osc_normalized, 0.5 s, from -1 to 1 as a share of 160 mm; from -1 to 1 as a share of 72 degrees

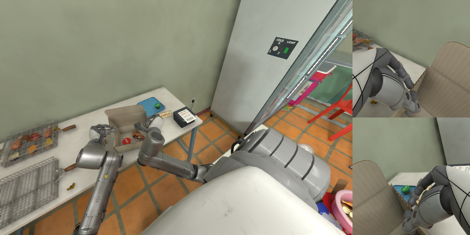R 571 -211 153, 83 15 -54, 22 -97 7, 0, tips 18 40 124, 21 62 125, 7 48 68, -11 46 60. L 648 -33 154, 46 -71 -54, -86 -50 -8, 0, tips 18 -42 124, 19 -63 124, 7 -48 68, -11 -46 61. Base. Head -39 46. Camera 115 -51 647, 54 -44 -72, -63 -78 0

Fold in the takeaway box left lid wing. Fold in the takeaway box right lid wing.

[-0.106, 0.065, -0.175, 0.003, -0.028, -0.013, 1.00, 0.000, 0.000, 0.000, 0.000, 0.000, 0.000, 0.000, 0.000, 0.000, 0.000, 0.000, 0.000, -0.125, 0.038, -0.180, -0.023, -0.016, 0.012, 1.00, 0.000, 0.000, 0.000, 0.000, 0.000, 0.000, 0.000, 0.000, 0.000, 0.000, 0.000, 0.000, 0.000, 0.000, 0.000, 0.000, 0.000]
